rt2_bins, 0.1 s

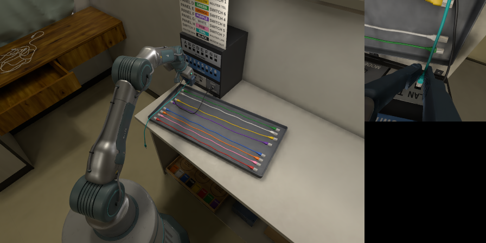R 749 307 810, 36 1 -93, -3 100 0, 10. Base. Camera 61 -424 1681, 40 50 -77, 70 -71 -9

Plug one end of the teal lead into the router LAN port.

0 130 128 128 128 128 128 255 128 128 128
